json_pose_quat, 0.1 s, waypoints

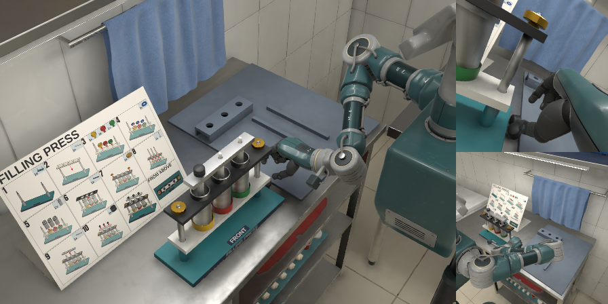R 431 5 74, 55 16 -82, 84 -10 54, 18, tips 15 23 125, 15 70 125, 6 44 74, -10 40 66, -22 39 60. Base. Camera -121 808 1036, 48 -55 -68, -76 -65 -1
{"arm": {"position": [0.431, 0.005, 0.074], "rotation": [0.136, 0.693, 0.657, 0.265], "gripper": 0.018, "thumb": [0.015, 0.023, 0.125], "index": [0.015, 0.070, 0.125], "middle": [0.006, 0.044, 0.074], "ring": [-0.010, 0.040, 0.066], "little": [-0.022, 0.039, 0.060]}, "base": [0.000, 0.000, 0.000]}

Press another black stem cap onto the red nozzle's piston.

{"arm": {"position": [0.426, 0.005, 0.064], "rotation": [0.137, 0.693, 0.657, 0.263], "gripper": 0.019, "thumb": [0.014, 0.023, 0.125], "middle": [0.006, 0.044, 0.075], "ring": [-0.010, 0.040, 0.067], "little": [-0.021, 0.039, 0.058]}}
